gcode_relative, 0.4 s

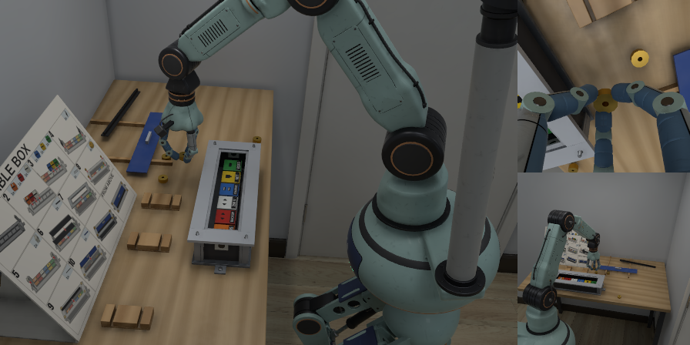R 458 -144 890, 0 0 -100, 59 -81 0, 18, tips 0 -15 146, 15 9 146, -16 9 146. Base. Camera 281 896 1620, -1 -80 -59, -100 -3 6

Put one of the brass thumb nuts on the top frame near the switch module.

G91 G1 X-22.7 Y36.3 Z31.5 A-0.3 B0.0 C33.8 S2.5
M100 (thumb) 0.0 3.5 -1.4
M100 (index) -5.6 -3.0 -4.0
M100 (middle) 5.1 -2.7 -3.5
